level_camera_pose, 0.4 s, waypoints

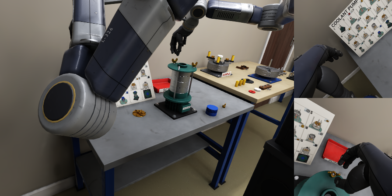R 163 191 955, 0 100 0, -28 0 96, 27, tips 15 26 124, 23 68 125, 6 68 125, -10 40 66, -21 39 59. L -164 155 590, 0 100 0, 41 0 -91, 96, tips 15 12 123, 21 -106 124, 4 -106 125, -13 -107 122, -28 -104 102. Base. Camera 491, 4 43 90, 100 -8 0
R541548489500600500472500596027t500500500i500500500m500500500r500500500l500500500 L459539398500600500541500409096t500500500i500500500m500500500r500500500l500500500 B500500500

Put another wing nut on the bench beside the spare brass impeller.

R541553489500600500444500583027r500499500
